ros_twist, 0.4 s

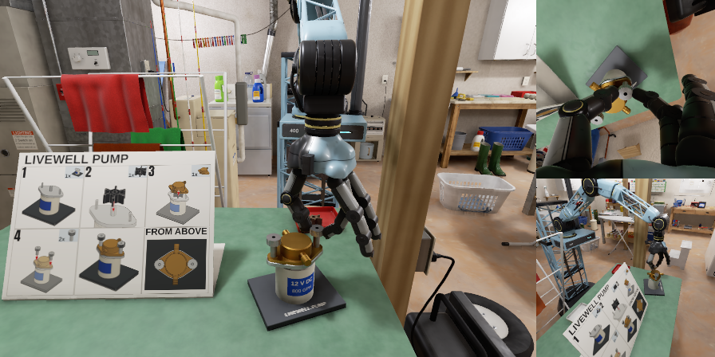R 902 68 1034, 0 1 -100, 33 94 1, 20, tips 0 -23 176, 30 100 175, 0 21 178, -30 99 174. Base. Camera 1400 73 1316, -92 -18 -36, -19 98 -1

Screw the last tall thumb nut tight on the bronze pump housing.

twist: {linear: {x: -0.001, y: -0.001, z: 0.000}, angular: {x: 0.00, y: 0.00, z: -1.67}}
gripper: {position: 0.006}
thumb: {thumb_x: 0.000, thumb_y: 0.000, thumb_z: 0.000}
index: {index_x: 0.000, index_y: -0.008, index_z: 0.002}
middle: {middle_x: 0.000, middle_y: 0.000, middle_z: 0.000}
ring: {ring_x: 0.000, ring_y: -0.011, ring_z: 0.005}
cmd_vel: {linear: {x: 0.000, y: 0.000}, angular: {z: 0.000}}
